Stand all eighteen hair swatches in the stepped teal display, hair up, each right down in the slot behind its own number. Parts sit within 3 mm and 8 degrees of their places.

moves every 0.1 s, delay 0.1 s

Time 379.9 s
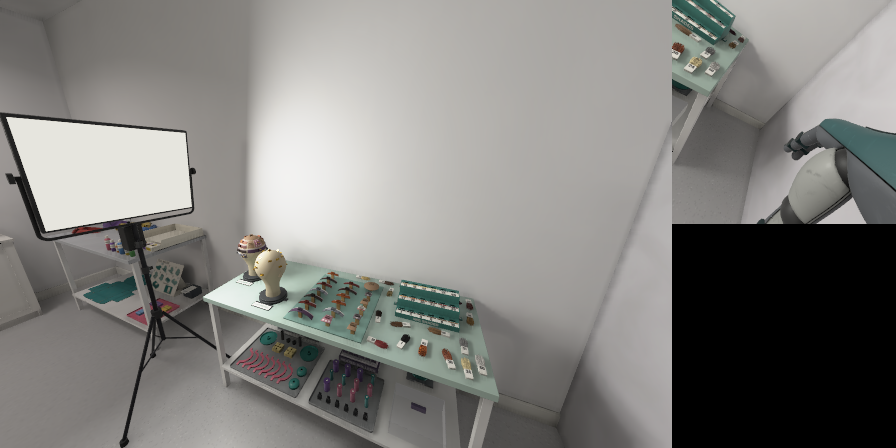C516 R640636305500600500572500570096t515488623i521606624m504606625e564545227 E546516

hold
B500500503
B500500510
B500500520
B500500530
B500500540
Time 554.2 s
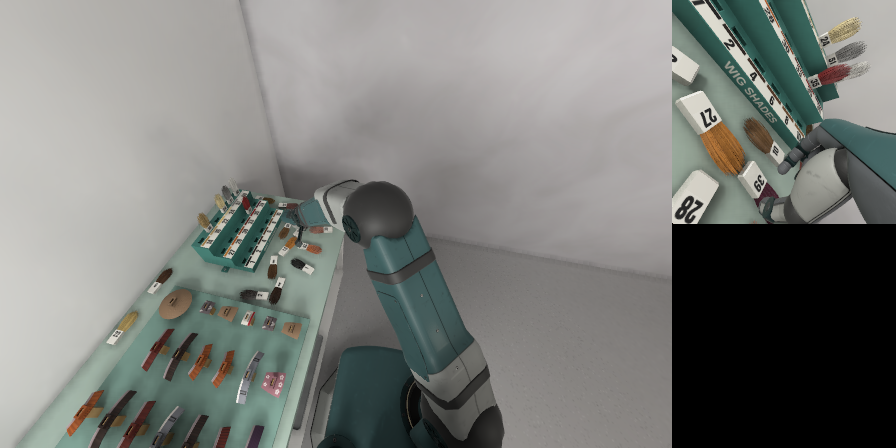C550 R467670390520592533414499552019t515523624i515571625m507543574e518561305 E513550

hold
R500500500500500500500
hold
hold
hold
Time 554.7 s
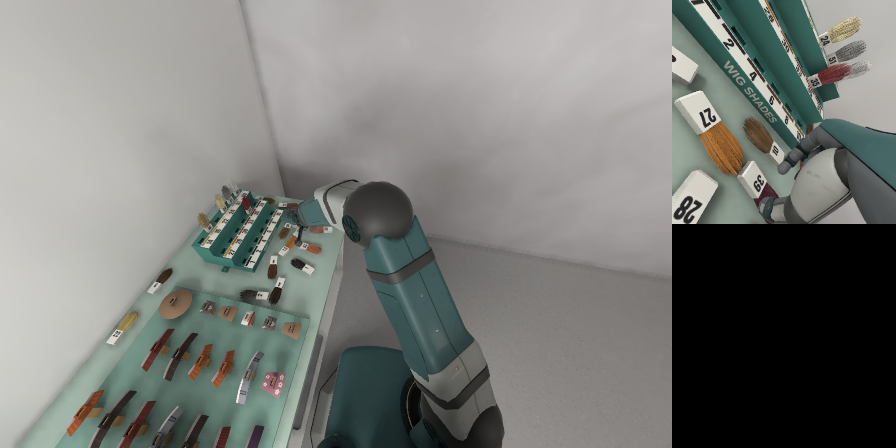C550 R467670390520592533414500552019t515523624i515571625m507543574e518561305 E513550

hold
hold
hold
hold
R501504500
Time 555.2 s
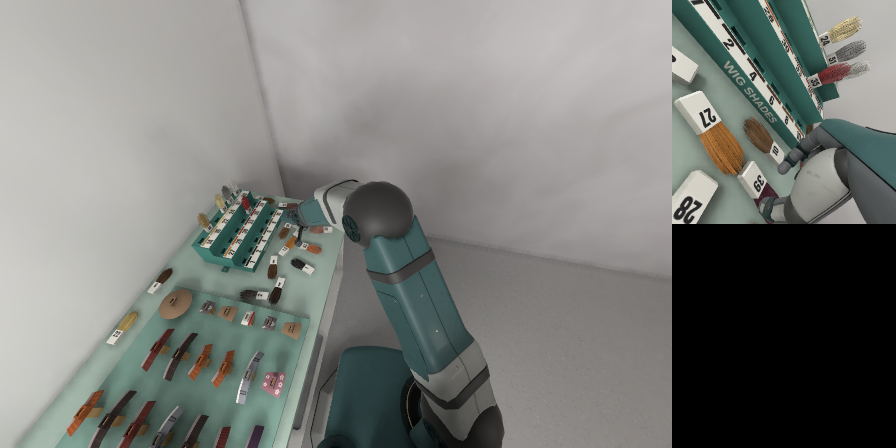C550 R467670390520592533414500552019t515523624i515571625m507543574e518561305 E513550

R500508500
R500510500
R500510500
R500511500
R500509500
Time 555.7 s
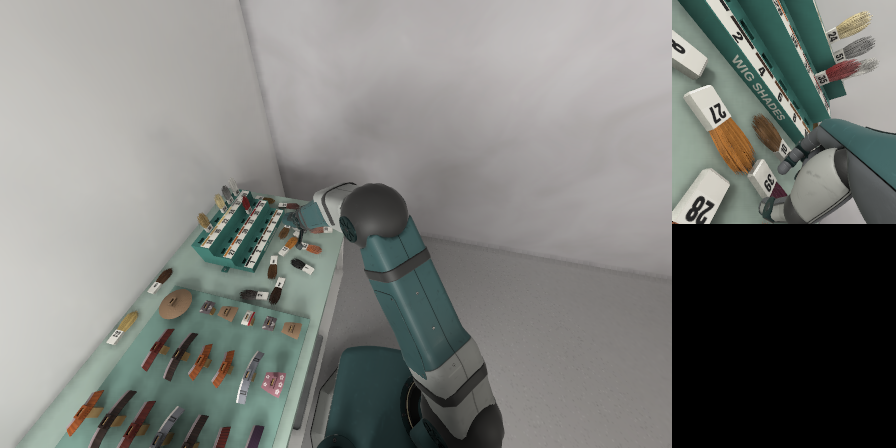C550 R467675390520592533415500552019t515523624i515571625m507543574e517564307 E513550

R500505500
hold
Rt500504500i500496500
hold
Rt500504500i500496500
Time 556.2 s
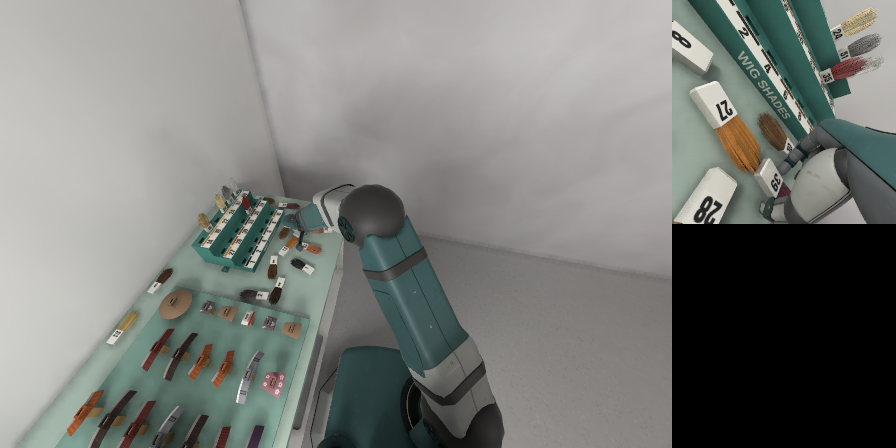C550 R467676390520592533415500552016t515525624i515568625m507543574e516564307 E513550

Rt500504500i500496500
Rt500504500i500496500
Rt500504500i500495500
Rt500504500i500495500
Rt501502499i501497499
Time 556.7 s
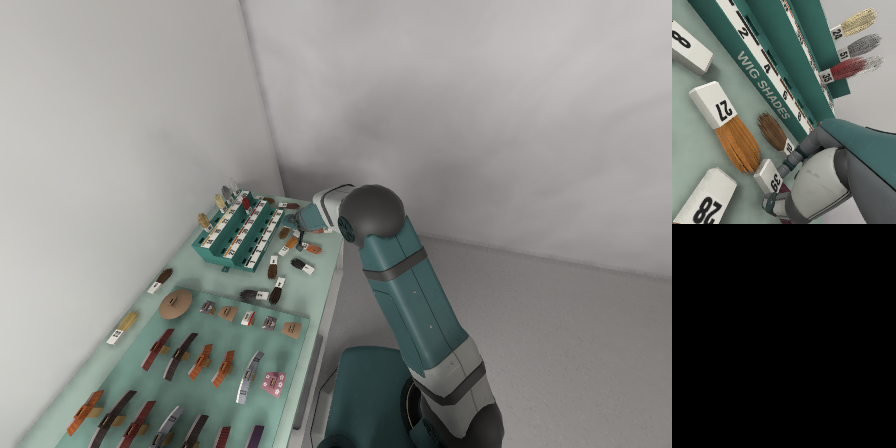C550 R467676390520592533414500552010t514529625i515565626m507543574e516564307 E513550

R501500500m500500498
R501495500
R500490501m500500498
R499487510500501500500
R498489521500502500500
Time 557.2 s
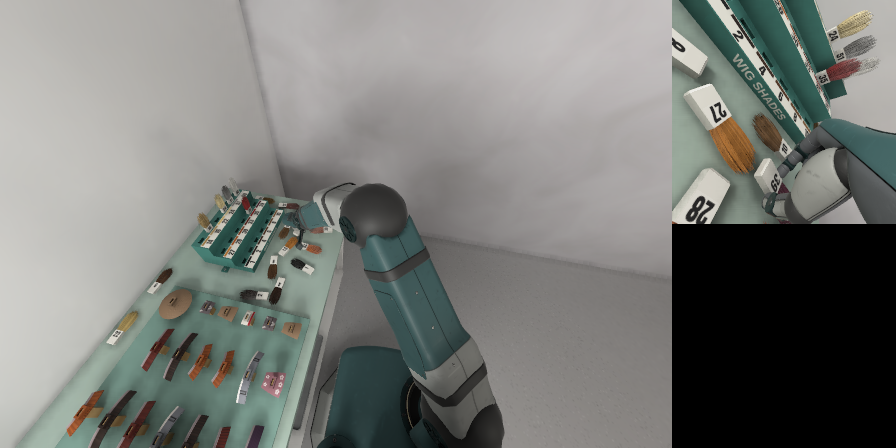C550 R467672392520592533415500552011t515528624i516565625m507543572e517563307 E513550

R497494535500503500500
R497499544500503500500
R498505535500502500500
R499510519500501500500
R500511506
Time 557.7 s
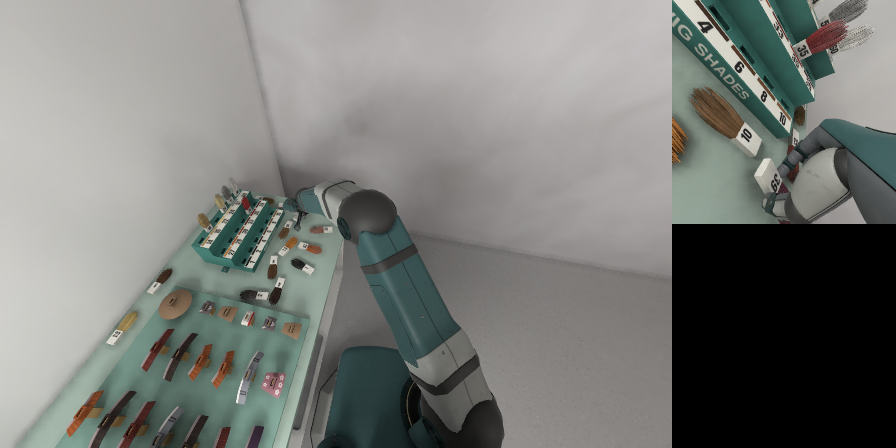C550 R466673408522592531417501556011t515528624i516565625m507543571e516574314 E513550

R500510502t500502500i500499500m500500499
R500506500t500501500
Rt500499500i500501500m500500501
Rt500497500i500503500m500500501
Rt500495500i500505500
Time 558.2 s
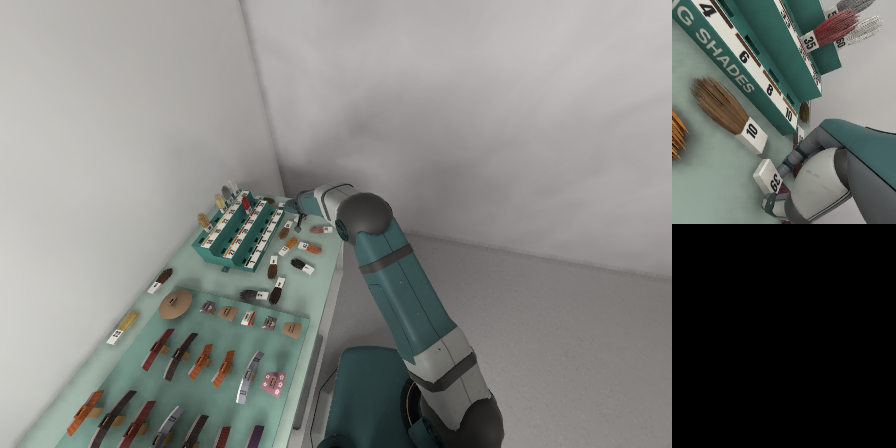C550 R466676409522592532417500556012t515527624i516566625m507543572e515575315 E513550

Rt500494500i500507500m500500501
Ri499508500m500500502
Ri499507500
R500499500
R500494501i500503500m499500501
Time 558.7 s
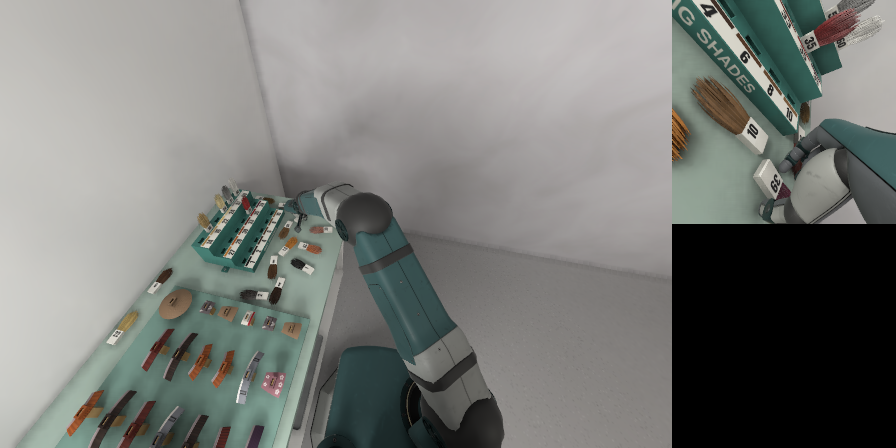C550 R466676408522592532417500556023t515522624i515575625m507543574e515575315 E513550

R500488501i500499500
R501484500i500497500
R501485500
R500491500
hold
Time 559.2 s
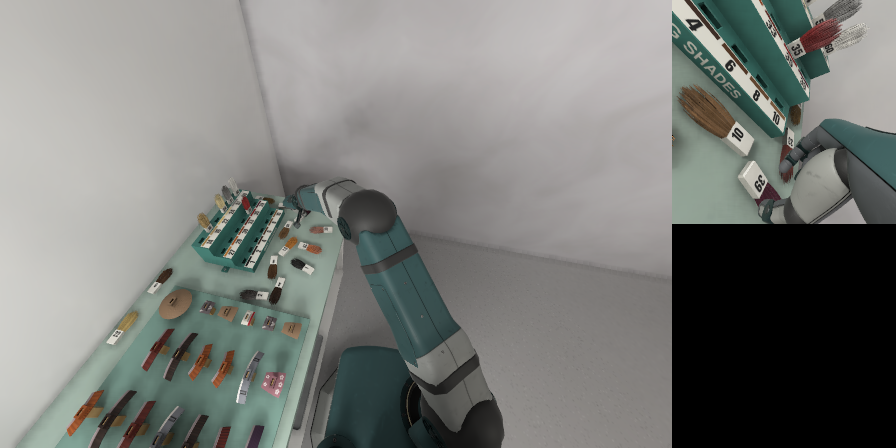C550 R466670409522592532417500556022t515521624i515573625m506543574e516572314 E513550

hold
hold
B504500500
B516500500
B528500500
B533500500
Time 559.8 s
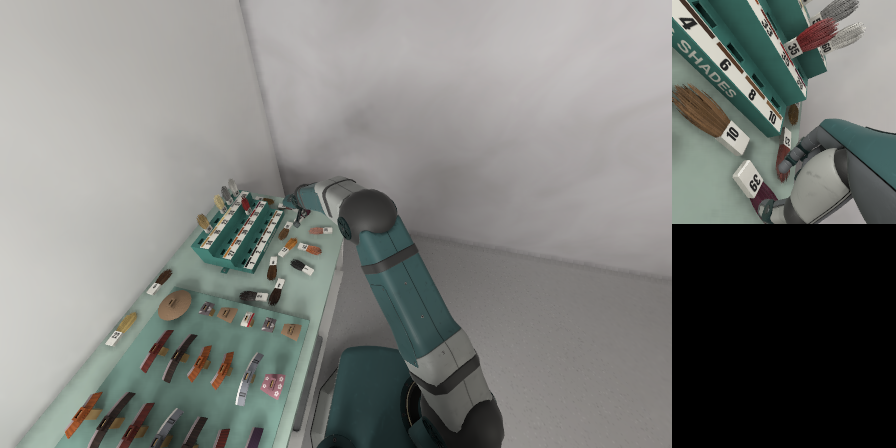C550 R466669409522592532417500556022t515521624i515573625m506543574e517572316 E513550

B525500500
hold
hold
hold
hold
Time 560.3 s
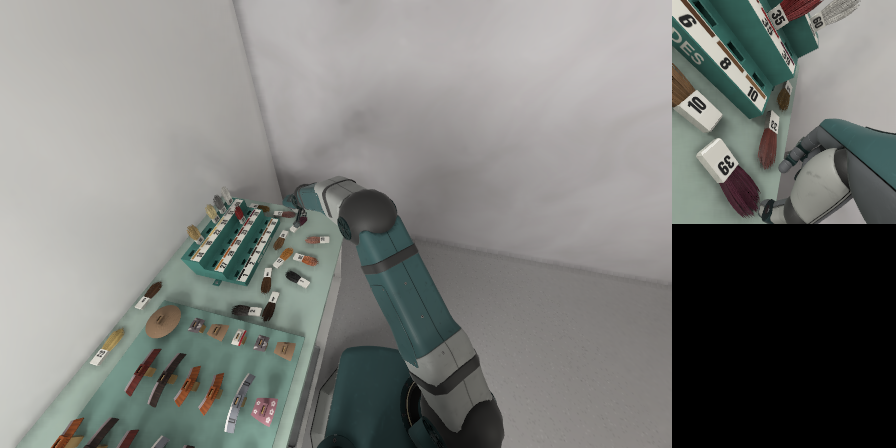C550 R466669409522592532417500556022t515521624i515573625m506543574e516572314 E513550

hold
hold
R494498496501504506500
R488497492501509512500
R486496490501512517500
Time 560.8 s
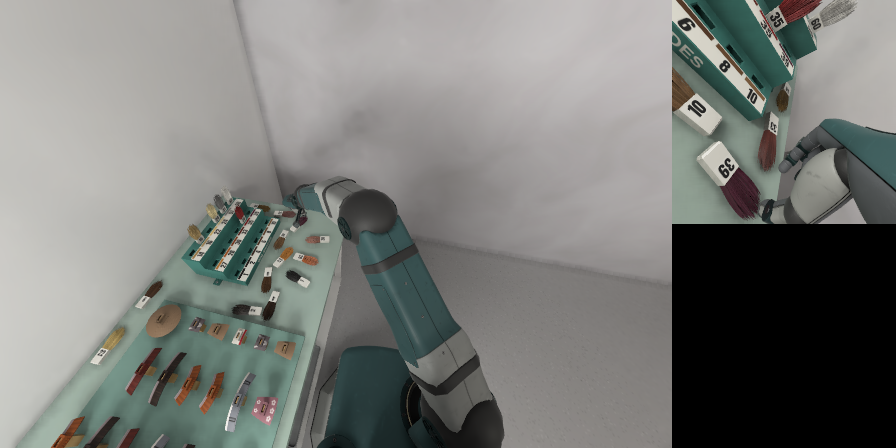C550 R464669407517593532420495559022t515521624i515573625m506543574e516571312 E513550

R487497491501513520500
R488497491500513521500
R487497490500512521500
R487497490500510519500
R487498491499507516500
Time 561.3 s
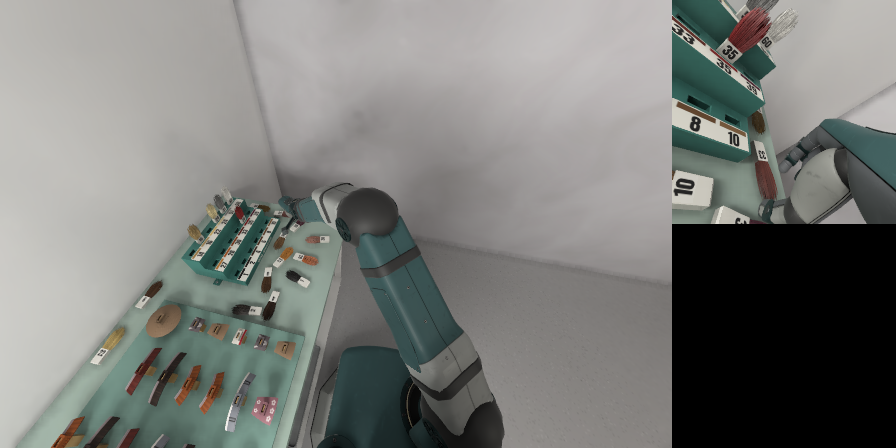C550 R456667403490594531443469576022t515521624i515573625m506543574e515568310 E513550

R492499494499504510500
hold
hold
hold
R500504500
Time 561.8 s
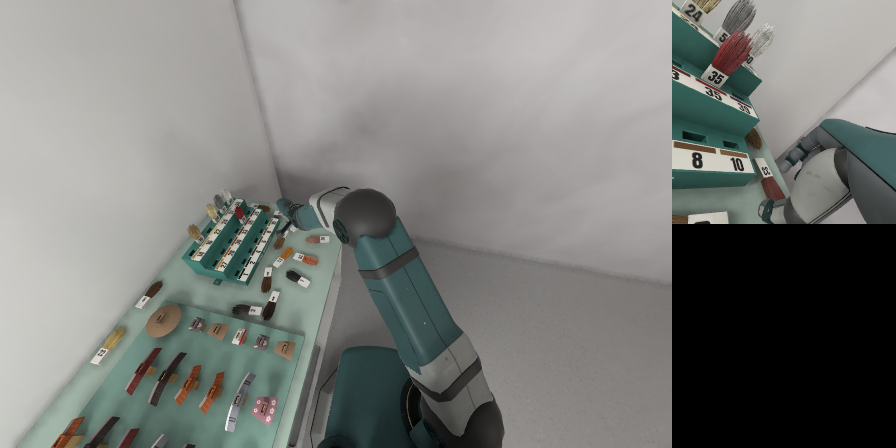C550 R453667401480593531451463579022t515521624i515573625m506543574e514568309 E513550

R500510500
R499514500
R500515498
R507510494
R515505489500501500500
